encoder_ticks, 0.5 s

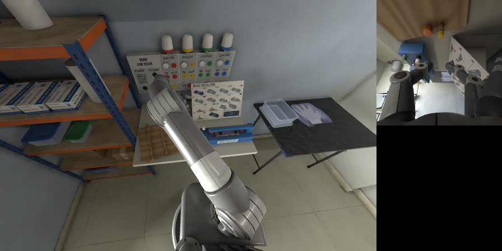R joints -46 57 -32 68 -30 88 -1, 669 175 1012, 1 -56 -83, 100 2 0, 29, tips 0 -27 176, 30 125 157, 0 25 178, -30 123 158. Torso joints 821. Base. Camera 16 159 1683, 61 1 -79, 2 -100 0
1524,2695,1679,2824,1706,3046,2032,29,0,-27,176,30,125,157,0,25,178,-30,123,158,821,0,0,2048

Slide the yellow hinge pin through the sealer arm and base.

1527,2765,1694,2795,1721,3012,2079,30,0,-28,176,30,124,157,0,26,178,-30,125,157,821,0,0,2048
